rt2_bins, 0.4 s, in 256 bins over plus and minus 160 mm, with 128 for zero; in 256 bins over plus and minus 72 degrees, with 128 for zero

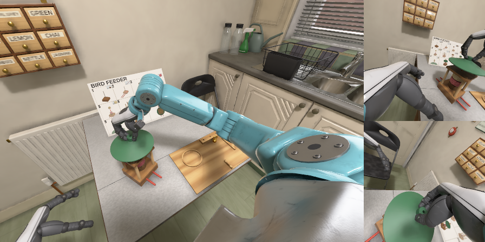R 524 -185 978, 0 0 -100, 87 50 0, 17, tips 15 28 124, 22 58 125, 4 61 125. L 454 32 895, 0 -82 -57, -100 0 0, 96, tips 15 12 123, 21 -106 124, 4 -106 125. Base. Head -45 41. Camera 130 -60 1369, 54 -54 -65, -70 -71 0

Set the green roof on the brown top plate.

0 128 128 109 128 128 128 251 128 128 128 128 128 128 128 128 128 128 128 128 128 128 128 0 128 128 128 128 128 128 128 128 128 128 128 128 128 128
